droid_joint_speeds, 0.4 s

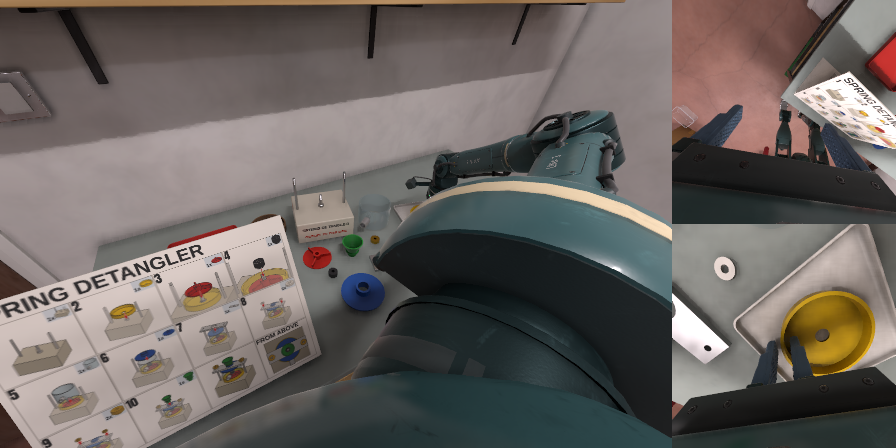R joints 66 97 -105 66 -69 56 -67, 225 -707 23, 1 0 -100, 49 -87 0, 18. L joints 132 41 -113 89 -60 98 -137, 464 230 390, 0 0 -100, 0 -100 0, 110. Torso joints 455. Base. Head -51 41. Camera 82 -65 550, 47 -58 -66, -78 -63 0

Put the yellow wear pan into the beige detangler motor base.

[0.00, 0.00, 0.01, 0.00, 0.00, 0.01, 0.00, 1.00, 0.00, 0.00, 0.00, 0.00, 0.00, 0.00, 0.00, 0.00, 0.000, 0.000, 0.000, 0.000, 0.00, 0.00]
